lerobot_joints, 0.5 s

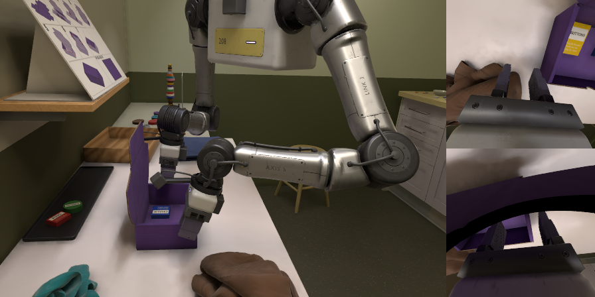R joints -9 7 -37 119 -6 -105 71, 274 -76 111, 9 -6 -99, -58 -82 0, 61. L joints 5 39 -40 116 28 -73 14, 378 200 112, 29 -18 -94, -55 -84 -1, 36. Torso joints 492. Base. Camera 703 710 507, -60 -73 -33, -78 62 4
{"right_j1.pos": -9.0, "right_j2.pos": 7.3, "right_j3.pos": -37.4, "right_j4.pos": 118.9, "right_j5.pos": -6.1, "right_j6.pos": -105.2, "right_j7.pos": 71.4, "right_grip.pos": 65, "left_j1.pos": 5.1, "left_j2.pos": 39.1, "left_j3.pos": -39.9, "left_j4.pos": 115.8, "left_j5.pos": 27.6, "left_j6.pos": -72.9, "left_j7.pos": 13.7, "left_grip.pos": 38, "t1.pos": 491.6, "forward.pos": 0.0, "left.pos": 0.0, "turn_left.pos": 0.0}

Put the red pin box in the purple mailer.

{"right_j1.pos": -20.3, "right_j2.pos": 20.8, "right_j3.pos": -24.4, "right_j4.pos": 128.4, "right_j5.pos": 2.5, "right_j6.pos": -99.0, "right_j7.pos": 72.2, "right_grip.pos": 65, "left_j1.pos": 5.2, "left_j2.pos": 39.1, "left_j3.pos": -39.9, "left_j4.pos": 115.8, "left_j5.pos": 27.6, "left_j6.pos": -72.9, "left_j7.pos": 13.7, "left_grip.pos": 38, "t1.pos": 491.6, "forward.pos": 0.0, "left.pos": 0.1, "turn_left.pos": 0.0}
